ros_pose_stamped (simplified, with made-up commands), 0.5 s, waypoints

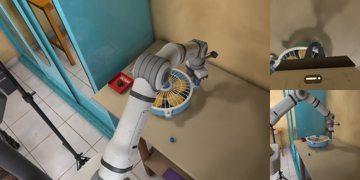R 691 103 111, 2 0 -100, -35 -94 -1, 18. Camera 20 -334 1095, 36 51 -78, 68 -72 -16
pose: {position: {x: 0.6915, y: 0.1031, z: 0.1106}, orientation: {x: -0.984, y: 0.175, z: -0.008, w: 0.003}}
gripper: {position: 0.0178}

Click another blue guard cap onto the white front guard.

pose: {position: {x: 0.6892, y: 0.1044, z: 0.0984}, orientation: {x: -0.985, y: 0.175, z: -0.002, w: 0.002}}
gripper: {position: 0.0000}
